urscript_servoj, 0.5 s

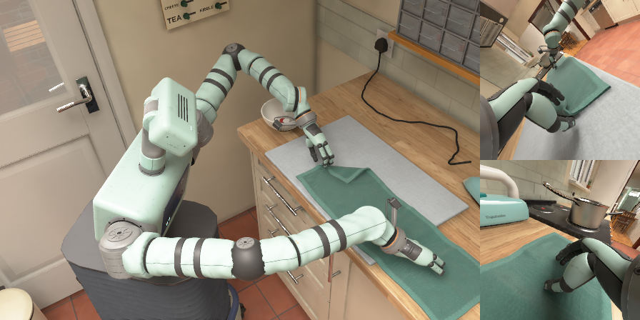R joints 115 27 -90 43 -131 59 -94, 818 -32 17, 38 40 -84, 81 -58 9, 41, tips 11 12 105, 18 65 105, 3 65 106. L joints 122 106 -100 126 115 -33 7, 517 244 40, 22 -19 -96, -71 64 -29, 37, tips 13 -15 104, 18 -64 105, 3 -64 105. Torso joints 117. Camera 639 -730 960, -27 69 -68, 96 27 -10
servoj([2.0028, 0.4667, -1.5710, 0.7469, -2.2873, 1.0291, -1.6471]) # right
rq_move(126) # right
set_thumb([0.011, 0.012, 0.105]) # right
set_index([0.018, 0.065, 0.105]) # right
set_middle([0.003, 0.065, 0.106]) # right
servoj([2.1241, 1.8552, -1.7511, 2.1953, 1.9985, -0.5809, 0.1209]) # left
rq_move(139) # left
set_thumb([0.013, -0.015, 0.104]) # left
set_index([0.018, -0.064, 0.105]) # left
set_middle([0.003, -0.064, 0.105]) # left
set_torso([0.117])

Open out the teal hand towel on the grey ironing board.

servoj([2.0429, 0.4727, -1.5791, 0.7747, -2.2892, 1.0687, -1.6427]) # right
rq_move(127) # right
set_thumb([0.011, 0.013, 0.104]) # right
set_middle([0.003, 0.066, 0.105]) # right
servoj([2.2231, 1.7569, -1.7109, 2.0993, 2.2173, -1.1043, 0.3017]) # left
rq_move(140) # left
